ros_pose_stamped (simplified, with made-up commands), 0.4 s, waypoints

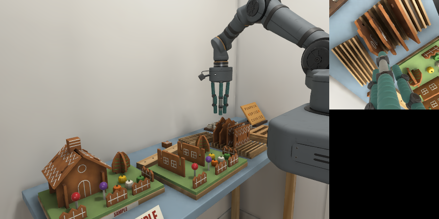R 549 -287 170, 0 0 -100, -99 -11 0, 32. Base. Camera -9 572 381, 72 -66 -19, -68 -73 -4
pose: {position: {x: 0.5486, y: -0.2866, z: 0.1697}, orientation: {x: -0.745, y: 0.667, z: 0.001, w: 0.002}}
gripper: {position: 0.0320}
base: {forward: 0.0000, left: 0.0000, turn_left: 0.000}

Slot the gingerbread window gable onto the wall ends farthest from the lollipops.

pose: {position: {x: 0.5527, y: -0.3190, z: 0.1628}, orientation: {x: -0.700, y: 0.714, z: -0.004, w: 0.001}}
base: {forward: -0.0007, left: 0.0000, turn_left: 0.000}
